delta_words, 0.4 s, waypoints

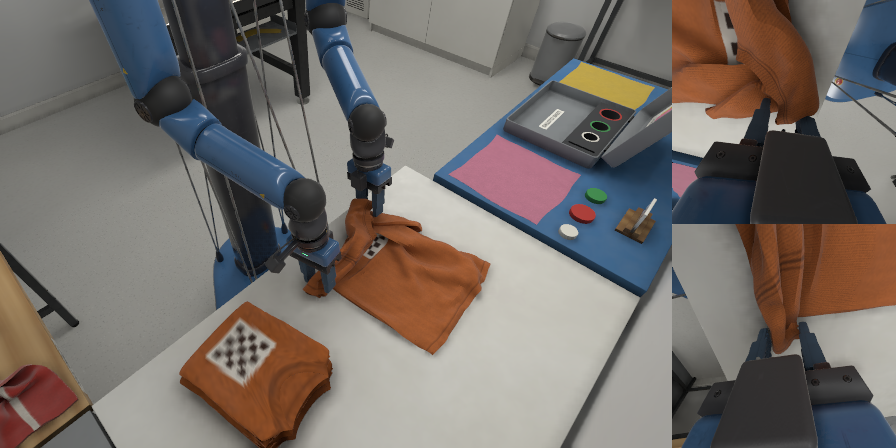R -38 708 472, 8 99 -6, 82 -10 -56, 42. L 80 704 682, 8 99 -11, -71 14 69, 38. Base. Camera 738, 0 75 66, 100 0 0

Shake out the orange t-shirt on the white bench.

R left 1 up 41 away 2 tipaway 2 cw 4 tipleft 2 open 1 L right 3 up 38 away 3 tipaway 3 ccw 4 tipleft 2 open 4 B500500500
